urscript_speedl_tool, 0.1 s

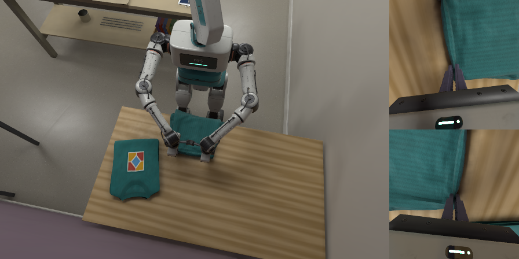R -114 1355 429, 1 100 5, -19 5 -98, 6. L 65 1355 396, 1 100 5, 18 -5 98, 7. Base. Camera 1384, 0 92 39, 100 0 0

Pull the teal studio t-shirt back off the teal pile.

speedl(in_tool([-0.001, 0.023, -0.016, 0.00, 0.00, 0.00]), a=5) # right
rq_move(210) # right
speedl(in_tool([-0.001, -0.014, -0.012, 0.00, 0.00, 0.00]), a=5) # left
rq_move(211) # left
set_base([0.000, 0.000, 0.00])
